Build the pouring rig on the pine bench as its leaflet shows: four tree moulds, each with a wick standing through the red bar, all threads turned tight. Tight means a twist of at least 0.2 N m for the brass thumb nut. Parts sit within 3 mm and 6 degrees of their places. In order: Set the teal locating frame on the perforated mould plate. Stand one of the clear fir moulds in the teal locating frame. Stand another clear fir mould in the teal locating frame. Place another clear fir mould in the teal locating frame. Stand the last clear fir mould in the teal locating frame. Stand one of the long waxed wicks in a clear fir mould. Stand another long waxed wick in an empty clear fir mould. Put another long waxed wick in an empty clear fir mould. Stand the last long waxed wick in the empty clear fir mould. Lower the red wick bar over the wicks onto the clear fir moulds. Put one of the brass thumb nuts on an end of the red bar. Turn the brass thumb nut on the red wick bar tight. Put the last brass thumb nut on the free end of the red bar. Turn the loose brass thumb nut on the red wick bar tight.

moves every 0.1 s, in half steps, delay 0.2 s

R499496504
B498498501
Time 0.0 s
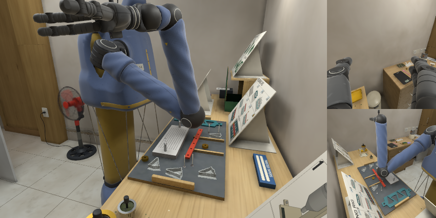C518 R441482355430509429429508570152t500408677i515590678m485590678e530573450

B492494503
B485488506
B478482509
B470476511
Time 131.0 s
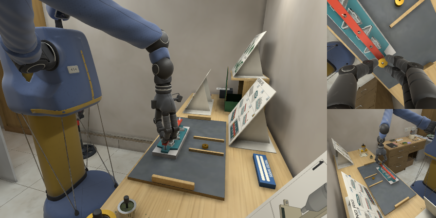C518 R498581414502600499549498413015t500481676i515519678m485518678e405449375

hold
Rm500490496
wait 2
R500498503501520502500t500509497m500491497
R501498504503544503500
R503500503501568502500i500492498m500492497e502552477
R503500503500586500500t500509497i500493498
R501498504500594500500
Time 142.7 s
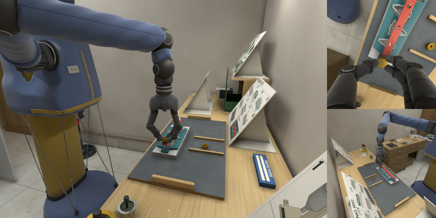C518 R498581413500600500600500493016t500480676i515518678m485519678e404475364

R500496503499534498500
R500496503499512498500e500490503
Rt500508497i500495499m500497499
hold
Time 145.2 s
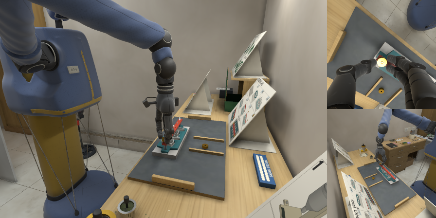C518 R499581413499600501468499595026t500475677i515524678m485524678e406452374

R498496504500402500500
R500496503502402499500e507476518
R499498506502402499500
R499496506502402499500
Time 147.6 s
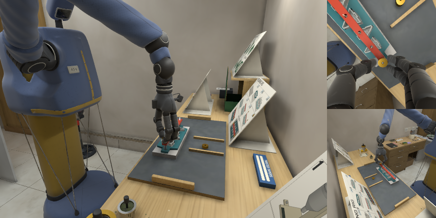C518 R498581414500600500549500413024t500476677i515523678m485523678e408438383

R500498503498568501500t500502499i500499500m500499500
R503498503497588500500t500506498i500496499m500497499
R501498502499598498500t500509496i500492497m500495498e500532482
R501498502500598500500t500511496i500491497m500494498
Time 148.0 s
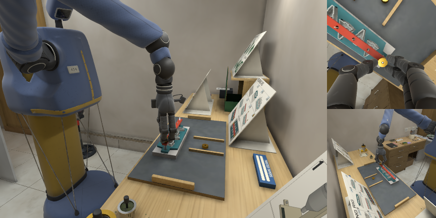C518 R498581414500600500518500402019t500480677i515521678m485520678e407442380

R501496502500598500500m500494498
R500496500498598501500
R500496500498598501500e503528487
R498498501498598501500
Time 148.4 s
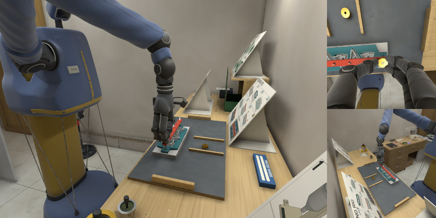C518 R499581414500600500447500415016t500481677i515520678m485519678e406449376

R498496501500598500500
R498496501500598500500e500526487
R497498500498598501500
R498496501498598501500
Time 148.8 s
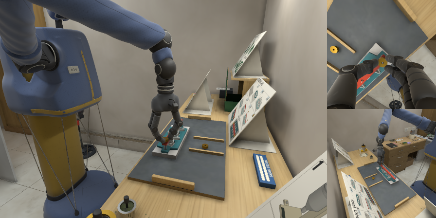C518 R499581413500600500403500474016t500481677i515519678m485519678e406455372

R498496501498598501500e501528489
R496498501498600501500
R497496503500600500500e499524490
R497496503500598500500
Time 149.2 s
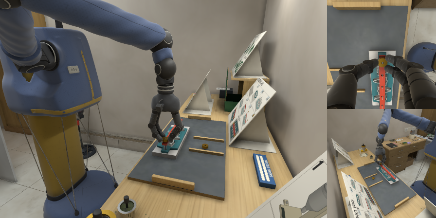C518 R499581413500600500412500547016t500481677i515519678m485519678e405460370

R497496503500594500500
R497498503501594502500e501524492
R495498504501594502500
R497496505498594501500
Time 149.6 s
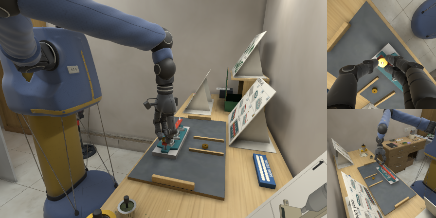C518 R499581412500600500467500594016t500481677i515519678m485519678e405465368

R497496505498594501500e501520494
R498498504500594500500
R498496504500594500500
R498496504500594500500e501520494
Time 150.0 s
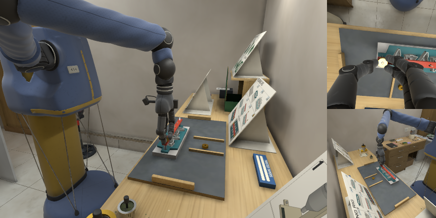C518 R498581412500600500537500593016t500481677i515519678m485519678e404468366

R499498506500594500500
R499496506500594500500
R499496506500594500500e502518496
R499498506500594500500
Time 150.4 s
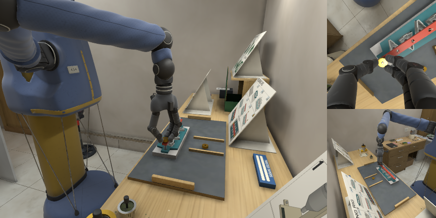C518 R498581413500600500589500545016t500480677i515519678m485519677e404472365

R501496504500592500500e503518497
R501496504500578500500e503494503
R501498504500560500500e503470510
R501496504500534500500e502474509
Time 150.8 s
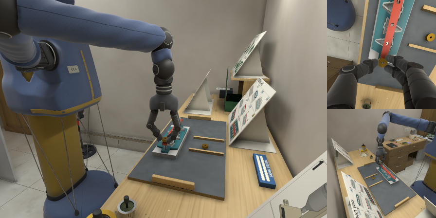C518 R498581413500600500597500476016t500480677i515519678m485519677e404476364

R500496503
hold
R500496503499500498500
hold
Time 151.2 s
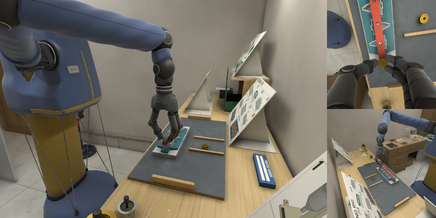C518 R498581413500600500586501449016t500481677i515519678m485519677e404471365

hold
R501498502500496500500t500509497i500494498m500496498e498492501
R501496502500492500500t500504499i500498499m500498499e501480507
R500494503500476500500t500499500i500501500m500501500e501470510
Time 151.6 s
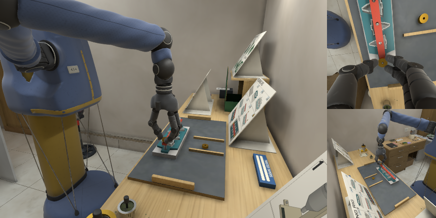C518 R498581413500600500586500449016t500481677i515519678m485519677e404471365

R500494503500456500500t500498500i500502500m500502500
R500494500500432500500t500497500i500503500m500503500e499482506
R499496498502414499500t500497500i500503500m500504500
R497496500500406497500m500503500e499482506
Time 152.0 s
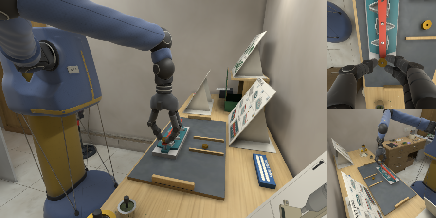C518 R498581413500600500594500465019t500479677i515520678m485520677e404465367

R498496501499406498500t500498499m500501500
R500496500500408500500
R500498500500410500500m500500501
R501496502500412500500
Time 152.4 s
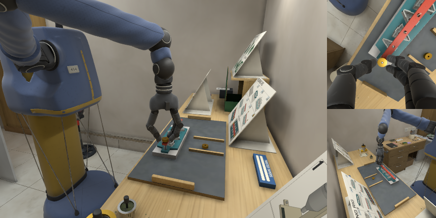C518 R498581413500600500595500533025t500476677i515523678m485523677e404460369

R500494503500412500500
R501496502500408500500
R501498502500404500500e503484510
R500498503502404499500
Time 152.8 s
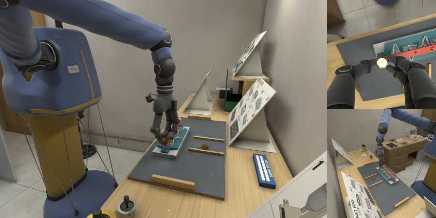C518 R499580413500600500553500585026t500475676i515523678m485523678e405458370

R500496503502402499500e503478513
R500494503499402498500
R501496504499402498500e508476516
R501496504500402500500
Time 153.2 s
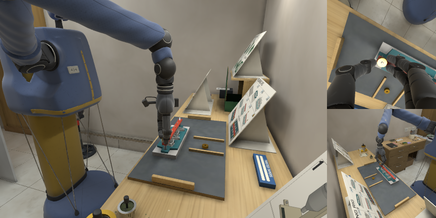C518 R499581413499600501482499598026t500475676i515523678m485523678e405453373

R500496503500402500500e508480516
R499498506502402499500e507478518
R498496504502402499500
R498496504500402497500e505476519
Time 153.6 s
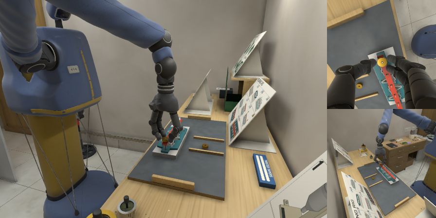C518 R499581413499600500420500560026t500475676i515523678m485523678e407447377

R499496506500402497500
R497496505500402500500
R497496503500402500500e508476522
R498496504500402500500
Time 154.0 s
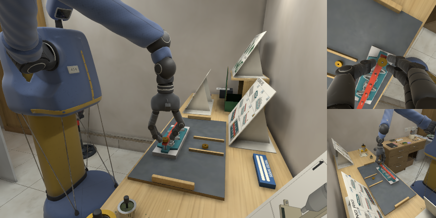C518 R499581413500600500401500489026t500475676i515523678m485523678e408441381

R497496505502402499500
R497496503502402499500
R496498501500404500500e505490512
R497496503500406500500e503498503
